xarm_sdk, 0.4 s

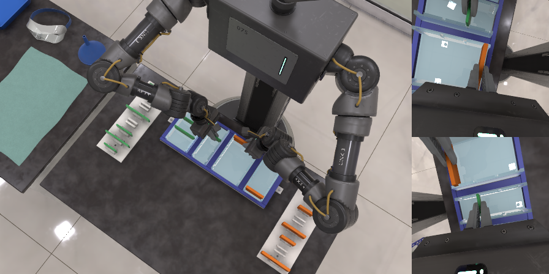R 286 -35 48, 0 43 -90, 100 0 0, 5. L 241 83 46, 1 -43 -90, -100 0 -1, 9. Base. Camera 712 204 1454, -27 -18 -95, -57 82 1
right.set_servo_cartesian([286.5, -34.7, 48.5, 179.9, -25.6, 90.1])
right.set_gripper_position(38)
left.set_servo_cartesian([241.1, 83.3, 46.0, -179.7, -25.7, -90.0])
left.set_gripper_position(66)
base.move(0.0, 0.0, 0.0)

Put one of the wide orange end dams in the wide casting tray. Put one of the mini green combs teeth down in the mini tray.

right.set_servo_cartesian([286.6, -34.7, 47.3, 180.0, -25.6, 90.0])
right.set_gripper_position(231)
left.set_servo_cartesian([241.3, 83.4, 44.9, -180.1, -25.9, -89.8])
left.set_gripper_position(220)
base.move(-0.1, 0.0, 0.0)
